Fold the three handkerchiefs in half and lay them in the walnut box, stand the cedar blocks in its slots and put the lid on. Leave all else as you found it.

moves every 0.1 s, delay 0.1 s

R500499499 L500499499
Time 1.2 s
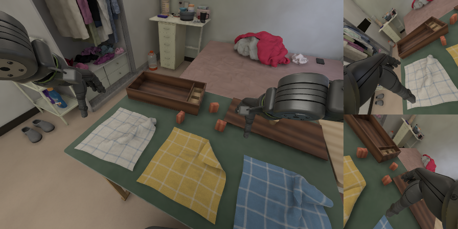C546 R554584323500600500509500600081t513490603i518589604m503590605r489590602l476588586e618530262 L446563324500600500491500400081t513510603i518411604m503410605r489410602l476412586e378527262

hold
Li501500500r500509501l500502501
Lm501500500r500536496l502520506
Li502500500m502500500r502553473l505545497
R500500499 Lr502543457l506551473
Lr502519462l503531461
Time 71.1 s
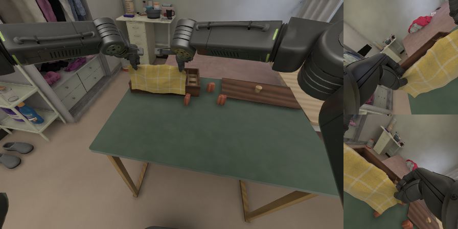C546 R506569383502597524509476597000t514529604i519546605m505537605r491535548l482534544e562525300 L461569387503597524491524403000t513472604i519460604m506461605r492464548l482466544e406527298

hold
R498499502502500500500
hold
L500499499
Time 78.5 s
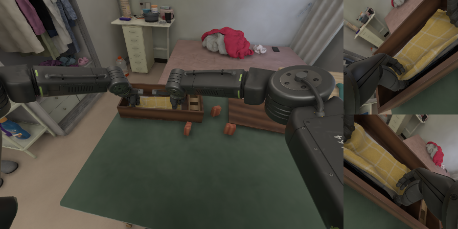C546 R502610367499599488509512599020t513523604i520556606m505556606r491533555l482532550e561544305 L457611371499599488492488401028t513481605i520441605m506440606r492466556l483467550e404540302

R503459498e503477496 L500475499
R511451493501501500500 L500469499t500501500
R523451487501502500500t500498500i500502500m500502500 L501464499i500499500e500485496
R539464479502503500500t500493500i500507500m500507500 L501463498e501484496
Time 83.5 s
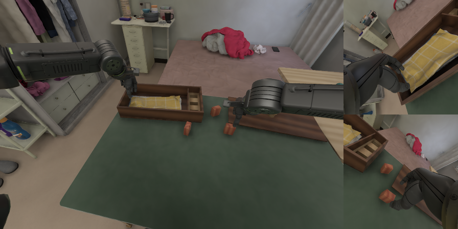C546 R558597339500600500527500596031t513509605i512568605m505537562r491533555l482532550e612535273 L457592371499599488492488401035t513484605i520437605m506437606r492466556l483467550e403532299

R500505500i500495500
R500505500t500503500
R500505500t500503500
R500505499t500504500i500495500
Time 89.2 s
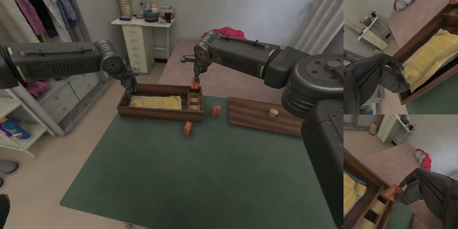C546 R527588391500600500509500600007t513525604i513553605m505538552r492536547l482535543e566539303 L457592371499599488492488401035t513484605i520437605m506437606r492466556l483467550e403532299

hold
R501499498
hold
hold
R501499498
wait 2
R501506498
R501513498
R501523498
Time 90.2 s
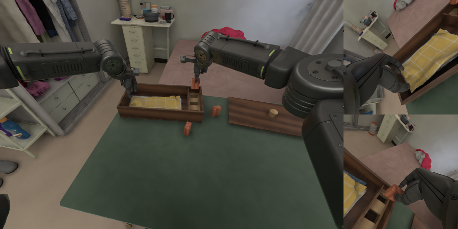C546 R527589390500600500509500600007t513525604i513553605m505538552r492536547l482535543e567539303 L457592371499599488492488401035t513484605i520437605m506437606r492466556l483467550e403532299

R501528499499499500500
R501527499
R501524498
R501520498
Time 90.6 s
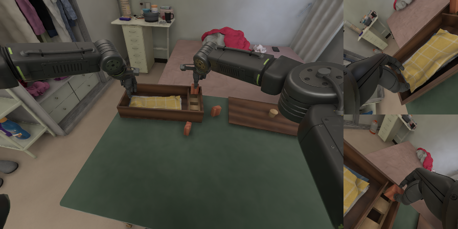C546 R527597390500600499508501600007t513525604i513553605m505538552r492536547l482535543e567543304 L457592371499599488492488401035t513484605i520437605m506437606r492466556l483467550e403532299

R501519498
R501519498
R500518499e494507502
R500513499e495507502
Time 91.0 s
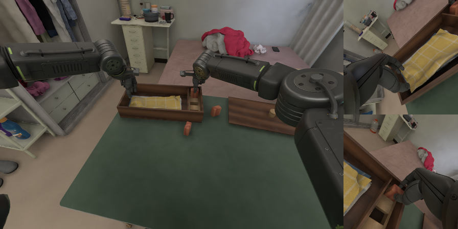C546 R527604390500600499508501600007t513525604i513553605m505538552r492536547l482535543e567546304 L457592371499599488492488401035t513484605i520437605m506437606r492466556l483467550e403532299

R500507499e496504501
Re498503500
hold
hold
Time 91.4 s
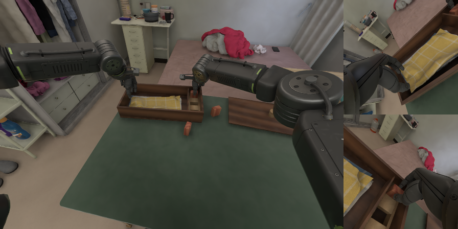C546 R527606390500600499508501600007t513525604i513553605m505538552r492536547l482535543e566547305 L457592371499599488492488401035t513484605i520437605m506437606r492466556l483467550e403532299

hold
Rt502510497i502489496
R501498498t501503499i501496499
R501498497t500499500i500501500
hold
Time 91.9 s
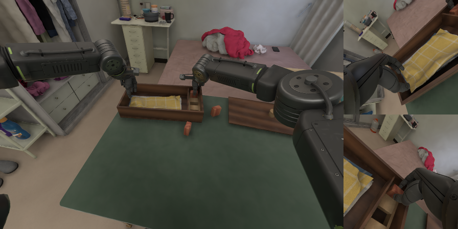C546 R527605390500600499508501600009t513524604i513554605m505538552r492536547l482535543e566547304 L457592371499599488492488401035t513484605i520437605m506437606r492466556l483467550e403532299

Rt500499500i500502500
Rt500498500i500502500
hold
Rt500499500m500500501r500499501l500499501
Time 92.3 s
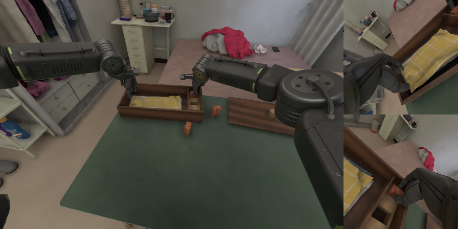C546 R527605390500600499508501600012t513522604i513556605m505538552r492536547l482535543e567546304 L457592371499599488492488401035t513484605i520437605m506437606r492466556l483467550e403532299

Ri500501500m500499505r500498503l500500502
Rr500499505l500499503
R500498498m500500505r500499504 L501499499500501500500
R500494498t500499500m500501503l501498504 L503500497500503500500
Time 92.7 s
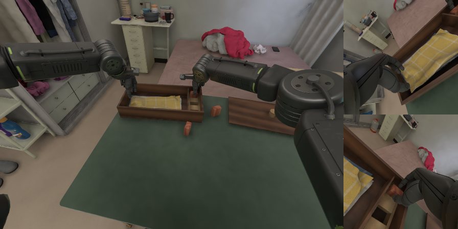C546 R527605390500600499508501600012t513522604i513557605m506537557r492534551l481534546e567546304 L457592371499599488492488401035t513484605i520437605m506437606r492466556l483467550e403532299

R501489498m500501503r500500502 L506500496500506499500
R502481497500499500500m500500502r500500503 L512500492500511499500
R504474495500498500500t500497500i500503500r500500502l500500502 L518500490501515499500
R508470490500496500500t500494500i500506500m500500501r500500502 L523500486501520499500
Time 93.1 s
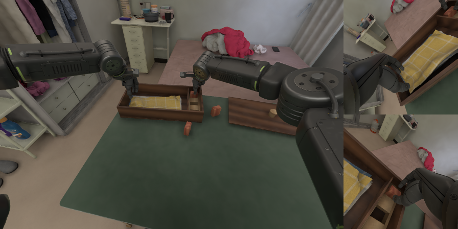C546 R527601390500600499507501600014t513521604i513558605m506538560r492534554l482533549e568544304 L460592369498599488483488402035t513484605i520437605m506437606r492466556l483467550e403533298

R513470485501493500500i500505500m500500501 L527501485501523498500
R520478477501489500500 L529501484501525498500
R527486471500485500500m500499502e547488481 L530501483501526498500e503503503
R531495465500482500500e552493477 L530501483501527498500
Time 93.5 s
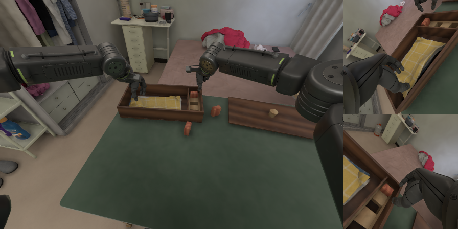C546 R532593384501600500498500600022t513516604i513563605m506537562r492534555l482533550e578539300 L468592365497599490459490409035t513484605i520437605m506437606r492466556l483467550e403534299

R533500463500481501500e552497475 L530501483501527498500
R532503463500481501500 L529501483501527498500
R531504465500482501500 L529500483501526498500
R528504468500483500500 L529501483501526498500
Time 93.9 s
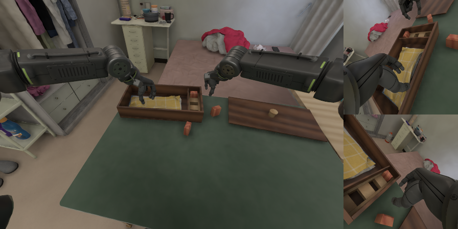C546 R542594374500600500478500598022t513515604i513563605m506537563r492534555l482533550e594539292 L476593360496600492435491425035t513484605i520437605m506437606r492466556l483467550e404535301

R524504472500485500500 L529501483501526498500
R519503477499488500500 L529501483501526498500
R514503483499492500500 L529501483501526498500
R509501489499495500500 L528501484501527498500
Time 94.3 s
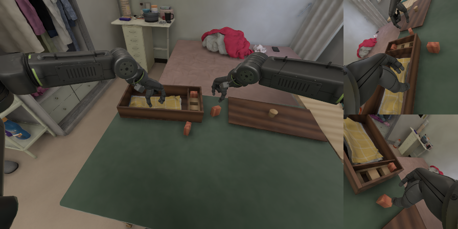C546 R548595366500600500465500594022t513515604i513563605m506537563r492534555l482533550e602540286 L485593355496600494417493445035t513484605i520437605m506437606r492466556l483467550e407538303

L528502484501527498500
L529502483501527498500
L529501483501526497500e519510512
L529501483501526497500
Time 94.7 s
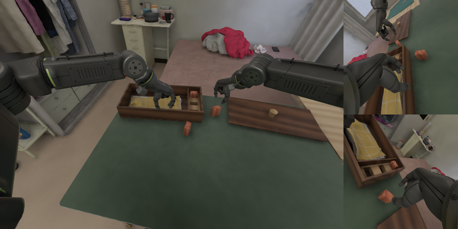C546 R549595365500600500463500593022t513515604i513563605m506537563r492534555l482533550e604541284 L494594351496600496404495471035t513484605i520437605m506437606r492466556l483467550e411542307

L529501483501526498500
L528501483501526498500
L529501483501527498500
L528501483501527498500
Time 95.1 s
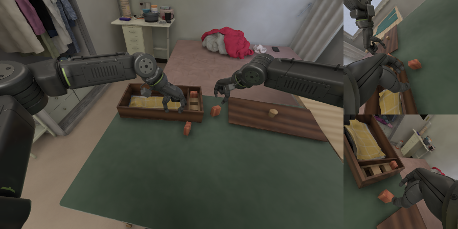C546 R549595365500600500463500593022t513515604i513563605m506537563r492534555l482533550e604541284 L503595346497600498400497498035t513484605i520437605m506437606r492466556l483467550e418545310

L528501483501526498500
L526501484501525498500
L524501485501522498500e527509509
L519501488501518498500e523505507
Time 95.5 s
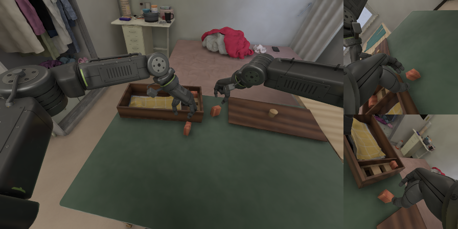C546 R549595365500600500463500593022t513515604i513563605m506537563r492534555l482533550e604541284 L511595341499600500403499525035t513484605i520437605m506437606r492466556l483467550e425549313

L514501491500513499500
L508500495500508499500
L504500497500504500500
hold
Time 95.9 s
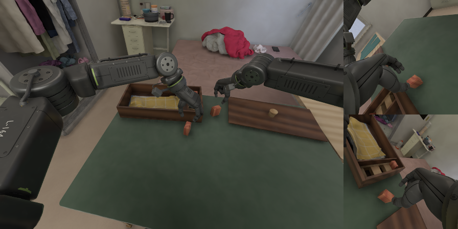C546 R549595365500600500463500593022t513515604i513563605m506537563r492534555l482533550e604541284 L515595339500600500407500536035t513484605i520437605m506437606r492466556l483467550e430549314

hold
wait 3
R498500499
hold
R498499500
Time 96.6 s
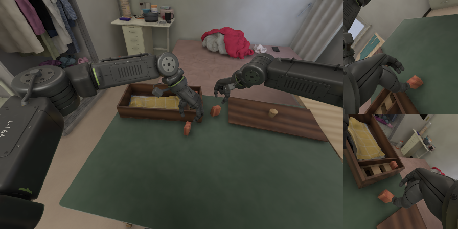C546 R549595365500600500463500593022t513515604i513563605m506537563r492534555l482533550e604541285 L515595339500600500407500536035t513484605i520437605m506437606r492466556l483467550e430549314

hold
hold
hold
R499506499 L499505499
R499513499500501500500 L499512499
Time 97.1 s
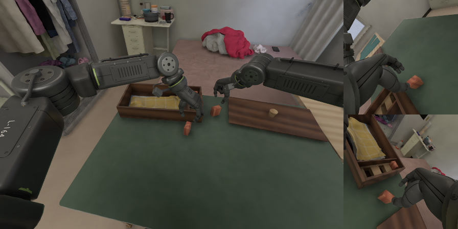C546 R549595365500600500463500593022t513515604i513563605m506537563r492534555l482533550e603541285 L515595339500600500407500536035t513484605i520437605m506437606r492466556l483467550e430549314

R499523499500502500500 L499522499500501500500
R499529499e497511505 L499529499
R499529499500502500500e496511506 L499530499
R498525499e496508505 L499525499
